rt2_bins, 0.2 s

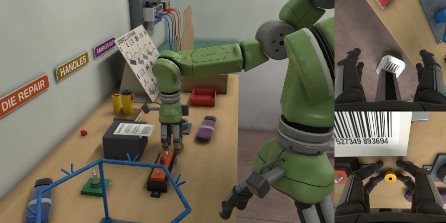R 452 -271 16, -3 1 -100, -36 -93 0, 27, tips 19 -22 147, 18 21 147, -18 24 147, -18 -23 146. L 437 297 178, 9 -3 -100, 44 -89 7, 126, tips 18 74 147, 18 -74 147, -18 -74 147, -18 74 147. Base. Camera 647 602 522, -18 -90 -40, -98 21 -3

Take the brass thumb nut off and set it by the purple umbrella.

0 129 128 140 127 127 128 183 128 129 128 128 128 128 128 129 128 128 128 128 128 128 128 128 128 128 0 128 128 128 128 128 128 128 128 128 128 128 128 128 128 128
